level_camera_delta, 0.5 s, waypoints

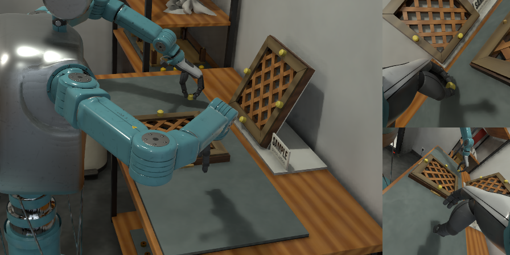R 99 830 1331, 0 100 0, -5 0 100, 60, tips 15 9 124, 24 84 125, 6 84 125. L 65 902 1895, 0 100 0, -100 0 -5, 14, tips 15 -33 125, 24 -63 125, 7 -61 125. Base. Camera 965, 4 48 88, 100 -8 0

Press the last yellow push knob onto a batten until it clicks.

R500500500500500500501t500500500i500500500m500500500 L523470417500500500486t501486496i499507498m500507497 B500500500
